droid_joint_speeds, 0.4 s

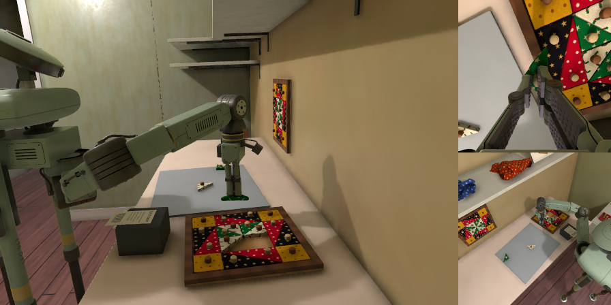R joints 55 111 -76 95 -67 102 62, 715 -31 91, 0 0 -100, -30 -95 0, 8. Torso joints 518. Base. Camera 668 -890 426, 4 97 -25, 100 -5 -4

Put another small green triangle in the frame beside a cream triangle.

[0.16, -0.01, -0.14, -0.44, -0.11, 0.03, -0.02, 0.93, 0.000, 0.000, 0.000, 0.000]
